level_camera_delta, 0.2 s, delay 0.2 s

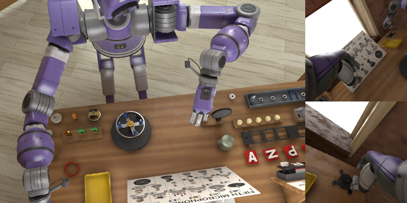R -327 1060 71, 0 100 0, -3 0 -100, 11, tips 17 28 106, 17 66 108, 6 43 74, -10 40 66. L 179 905 409, -4 98 -20, 19 20 96, 22, tips 15 -29 124, 24 -66 125, 6 -65 125, -10 -40 66. Base. Camera 1147, 2 89 46, 100 -3 0

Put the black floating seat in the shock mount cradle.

R500521499500500500499t500499500i499500500m499500500r500500499 L500500501500500500501t500501500i500499500m500499500r500500500 B500500500
